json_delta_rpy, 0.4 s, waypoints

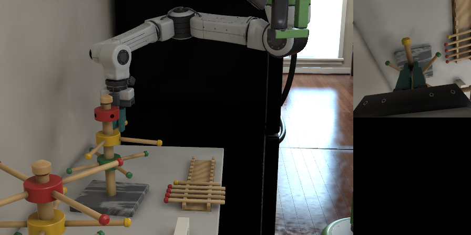R 847 -64 206, 0 0 -100, -90 43 0, 11. Base. Camera 1017 1441 671, -22 -93 -28, -97 23 -1

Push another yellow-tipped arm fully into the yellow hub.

{"arm": {"position": {"x": 3.9, "y": 7.9, "z": 0.4}, "rotation": {"roll": 0.2, "pitch": 0.0, "yaw": 0.2}, "grip": 0.00}, "base": {"forward": -0.1, "left": -0.1, "turn_left": -0.1}}
